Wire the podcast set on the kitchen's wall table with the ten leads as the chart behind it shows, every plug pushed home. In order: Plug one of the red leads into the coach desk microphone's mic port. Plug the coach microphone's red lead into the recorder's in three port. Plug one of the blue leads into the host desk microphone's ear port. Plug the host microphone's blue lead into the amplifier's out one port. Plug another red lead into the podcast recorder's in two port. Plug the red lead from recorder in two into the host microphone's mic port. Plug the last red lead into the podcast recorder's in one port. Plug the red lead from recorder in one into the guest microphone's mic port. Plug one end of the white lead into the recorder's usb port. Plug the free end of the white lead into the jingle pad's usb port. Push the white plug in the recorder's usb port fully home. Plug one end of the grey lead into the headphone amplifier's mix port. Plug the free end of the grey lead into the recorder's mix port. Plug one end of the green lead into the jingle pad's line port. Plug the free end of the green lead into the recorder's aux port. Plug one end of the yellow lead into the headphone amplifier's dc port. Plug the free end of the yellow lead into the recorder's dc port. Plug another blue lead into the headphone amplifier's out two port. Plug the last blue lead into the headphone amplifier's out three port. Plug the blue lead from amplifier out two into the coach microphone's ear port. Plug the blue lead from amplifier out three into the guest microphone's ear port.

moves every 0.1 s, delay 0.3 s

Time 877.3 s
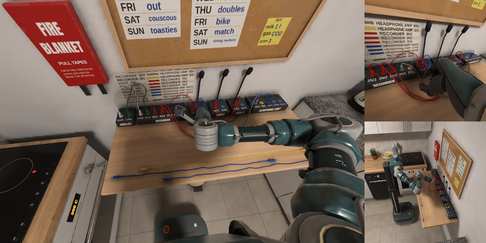C551 R514616345464585538549482585006t516532624i515562626m506544574r490541565l478539559e597573298 E493552

R556499492498489492500
R556499492498489492500
R556499492498490491500
R555499492498490491500
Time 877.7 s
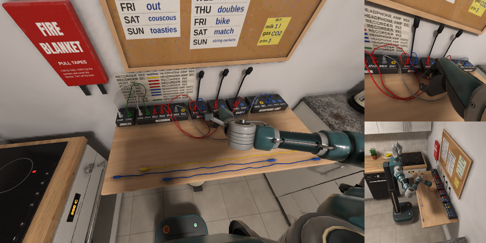C551 R537617342470590531534480592006t516532624i515562626m506544574r490541565l478539559e616562276 E493552

R555499492497490491500
R556500491497489491500
R556500491498489491500
R556499491498490492500e499483465
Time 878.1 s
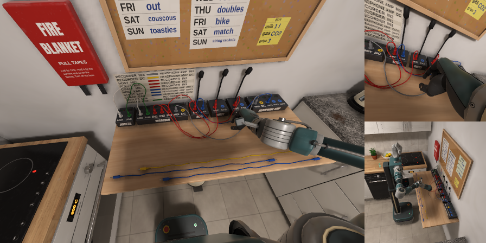C551 R560617339477594524517480596006t516532624i515562626m506544574r490541565l478539559e624553252 E493552

R555499492498490492500
R553499492498490492500
R549500492498490491500
R547499493498491492500e497485494
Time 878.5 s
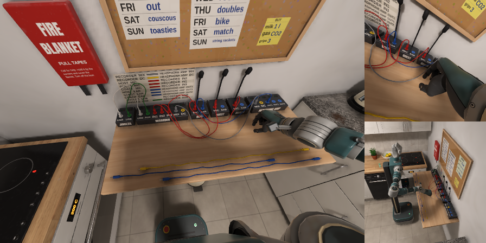C551 R586617335485597517499483599006t516532624i515562626m506544574r490541565l478539559e624544233 E493552

R546499494498491492500e499498492
R547500493498491492500
R548501492498490492500
R551501491498491492500
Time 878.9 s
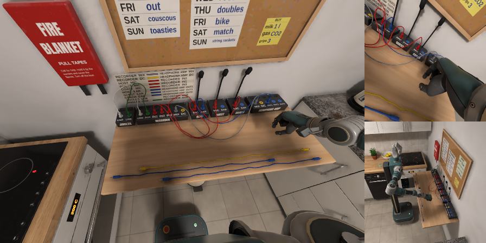C551 R605617333493599513487486598006t516532624i515562626m506544574r490541565l478539559e623537230 E493552

R552505491497495492500
R551511491497500492500
R547518491497506492500
R544523491497510492500
